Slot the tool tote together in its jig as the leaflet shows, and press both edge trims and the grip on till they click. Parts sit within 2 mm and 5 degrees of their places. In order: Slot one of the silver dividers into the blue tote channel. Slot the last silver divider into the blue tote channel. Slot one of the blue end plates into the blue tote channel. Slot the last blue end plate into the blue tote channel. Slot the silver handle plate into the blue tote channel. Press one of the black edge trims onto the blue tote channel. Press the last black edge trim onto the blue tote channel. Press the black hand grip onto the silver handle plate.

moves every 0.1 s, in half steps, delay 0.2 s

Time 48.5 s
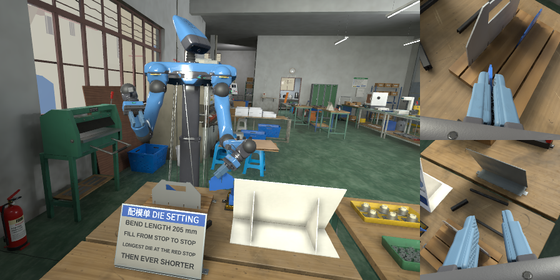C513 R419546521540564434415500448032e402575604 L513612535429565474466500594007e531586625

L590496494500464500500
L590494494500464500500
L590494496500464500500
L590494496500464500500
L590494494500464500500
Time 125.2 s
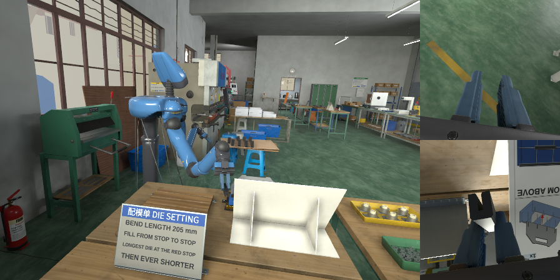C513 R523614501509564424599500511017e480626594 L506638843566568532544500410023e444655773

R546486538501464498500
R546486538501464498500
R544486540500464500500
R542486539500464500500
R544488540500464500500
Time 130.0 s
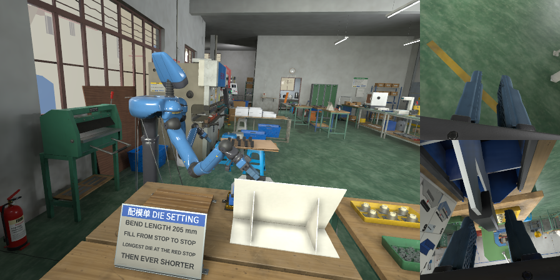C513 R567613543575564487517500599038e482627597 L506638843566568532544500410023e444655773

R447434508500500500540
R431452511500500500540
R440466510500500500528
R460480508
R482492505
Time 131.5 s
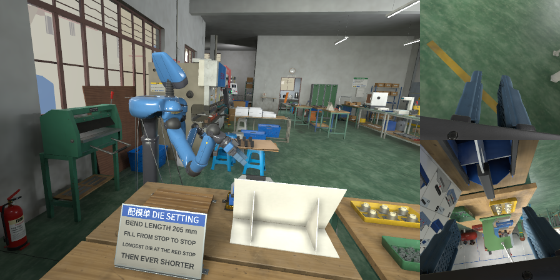C513 R550594546575564486517500598080e480623590 L506638843566568532544500410023e444655773

hold
hold
hold
hold
hold
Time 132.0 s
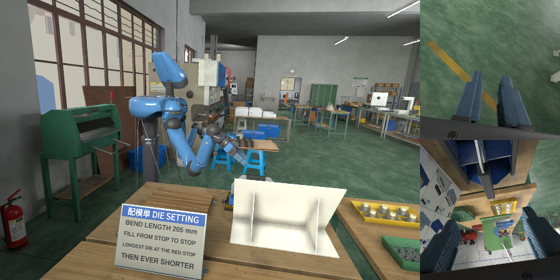C513 R550594546575564486517500598080e480623590 L506638843566568532544500410023e444655773

done
